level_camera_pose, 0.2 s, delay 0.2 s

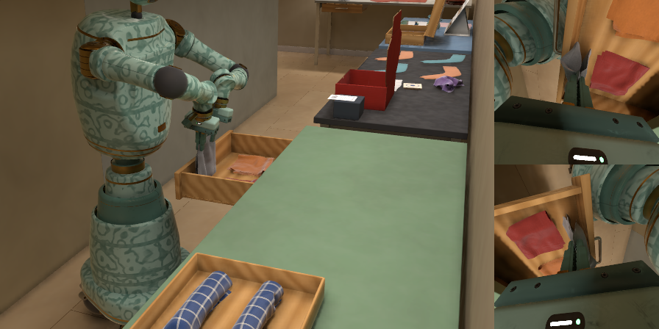R -166 672 1824, -10 97 22, -93 -17 32, 3. L -135 673 1914, -22 97 -11, 92 17 -35, 3. Base. Camera 1512, 0 38 93, 100 0 0
R459668706490597522407483532003 L466668728478597489592517465003 B500500500

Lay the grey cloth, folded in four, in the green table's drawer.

R460671706489597523407482532002 L468671728477597489592518465002
